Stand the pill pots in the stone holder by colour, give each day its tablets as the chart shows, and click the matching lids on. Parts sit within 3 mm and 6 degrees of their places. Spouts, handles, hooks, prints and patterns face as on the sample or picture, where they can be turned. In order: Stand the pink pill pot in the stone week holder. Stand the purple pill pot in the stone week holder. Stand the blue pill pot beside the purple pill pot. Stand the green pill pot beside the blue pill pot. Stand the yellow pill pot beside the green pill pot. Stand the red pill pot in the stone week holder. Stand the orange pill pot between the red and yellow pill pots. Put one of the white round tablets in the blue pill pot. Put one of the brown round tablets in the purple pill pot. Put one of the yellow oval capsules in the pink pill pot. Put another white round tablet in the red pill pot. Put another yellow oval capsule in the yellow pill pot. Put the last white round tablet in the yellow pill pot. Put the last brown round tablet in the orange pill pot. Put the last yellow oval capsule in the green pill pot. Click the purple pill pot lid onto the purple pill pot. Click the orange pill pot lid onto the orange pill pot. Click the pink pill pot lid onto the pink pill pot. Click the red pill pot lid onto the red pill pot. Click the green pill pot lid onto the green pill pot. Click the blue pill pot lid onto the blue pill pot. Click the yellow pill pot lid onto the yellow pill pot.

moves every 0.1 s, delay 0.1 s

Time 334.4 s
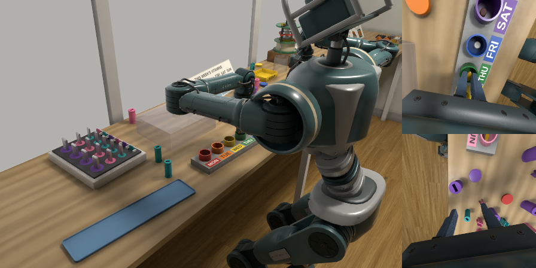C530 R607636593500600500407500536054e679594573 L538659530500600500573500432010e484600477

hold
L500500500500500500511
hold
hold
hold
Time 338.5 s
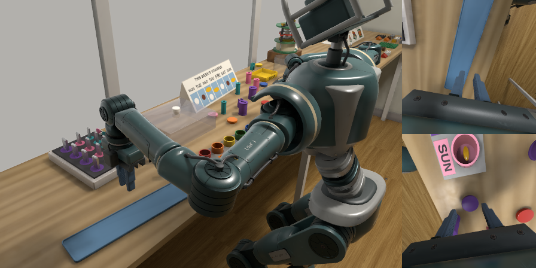C530 R594661582500600500425500566057e669597581 L452636419500600500574500432021e506594367

hold
R499506501
R498513501
R498518501
R499518501
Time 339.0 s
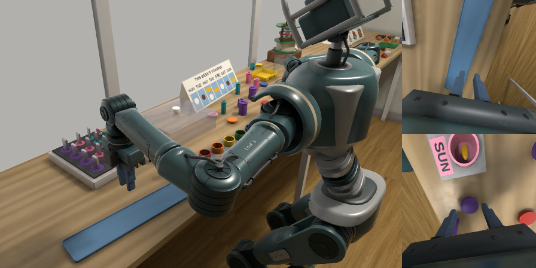C530 R593664582500600500425500566057e668598582 L452636419500600500573500432021e506594367

R500513500
R500508500
R500504500501500500500
hold
hold
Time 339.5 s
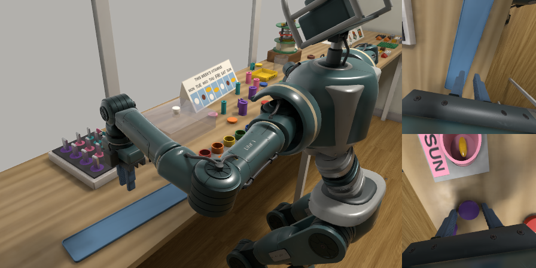C530 R593669582500600500425500566057e667599582 L452636419500600500573500432021e506594367

hold
R500500500500500500477
hold
hold
hold
hold
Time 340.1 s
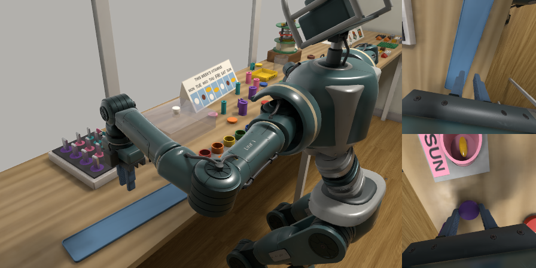C530 R593669582500600500425500566044e667599582 L452636419500600500573500432021e506594367

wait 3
R499487500
R498472498
R493460493
R486456488
R476461479
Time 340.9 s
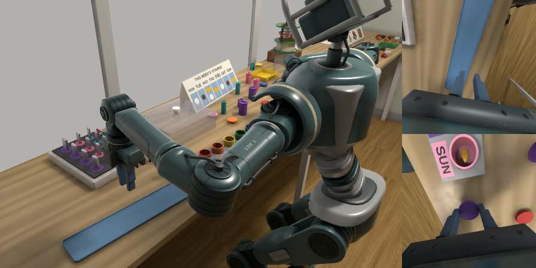C530 R592659581500600501425499566044e667598582 L452636419500600500573500432021e506594367

R468472471
R462485466
R460495464
R460501464
R462504466
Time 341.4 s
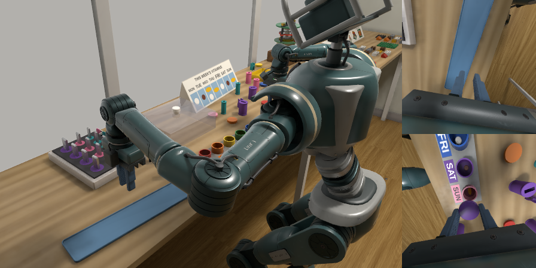C530 R575646565501600501425500566044e645599593 L452636419500600500573500432021e506594367

R471506474
R483507484
R492506492
R496504497
R498501499
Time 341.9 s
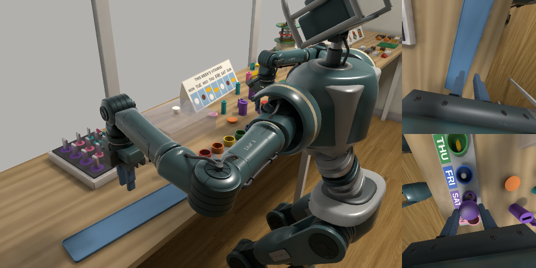C530 R563649554500600500425500566044e624602595 L452636419500600500573500432021e506594367

hold
R500500500
hold
hold
R499509499e500501500
R497518499499500500500e500504500
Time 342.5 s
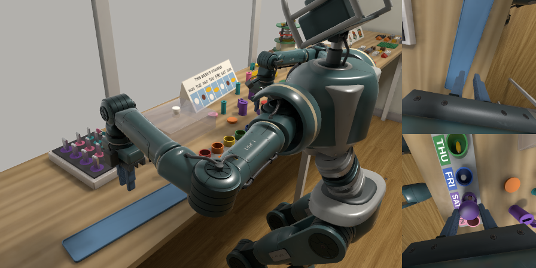C530 R562650553500600500425500566044e624602595 L452636419500600500573500432021e506594367

R497520499
R499517499
R500513500
R501512500
R501510500
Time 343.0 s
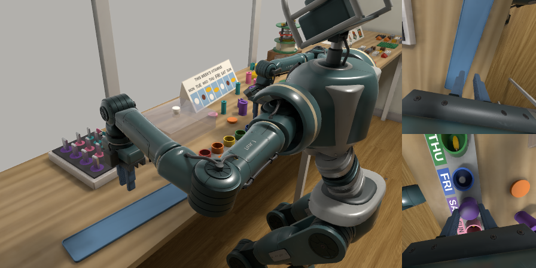C530 R561658553500600500425500566044e623605595 L452636419500600500573500432021e506594367

R501513500
R501514500
hold
hold
R501506500
R501501500
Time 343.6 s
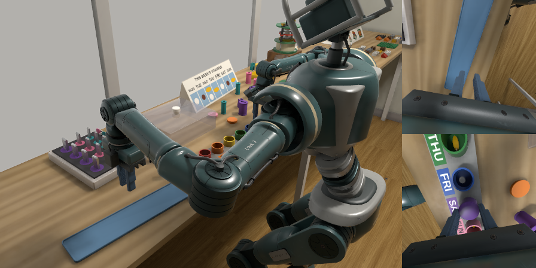C530 R561659553500600500425500566044e624606595 L453637419500600500573500432021e506594367

R500499500
hold
hold
hold
R500500500500500500512
hold
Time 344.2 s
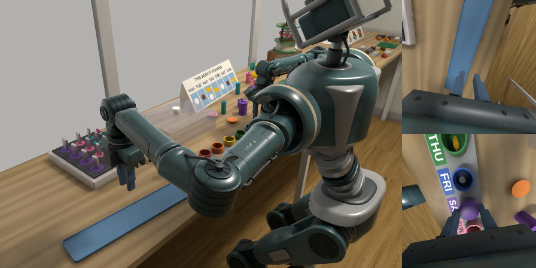C530 R561658553500600499425501566044e623606595 L452636419500600500573500432021e506594367

hold
hold
hold
hold
R497489502
R492479506
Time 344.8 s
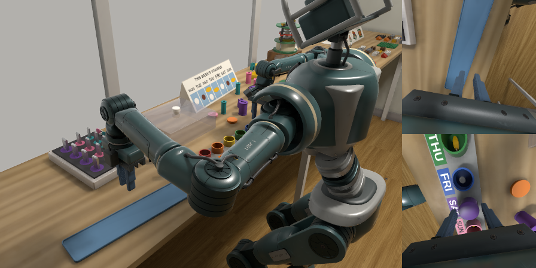C530 R561658553500600499425501566056e623605595 L452636419500600500573500432021e506594367

R479479516
R467486525
R460494530
R459501530
R463511528
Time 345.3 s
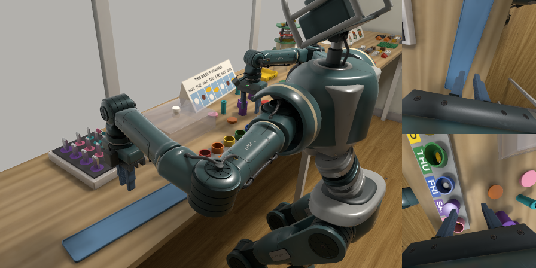C530 R548650562500600499425501566056e615602595 L452636419500600500573500432021e506594367

R467520525
R479523516
R491519507
R498513502
R500508501
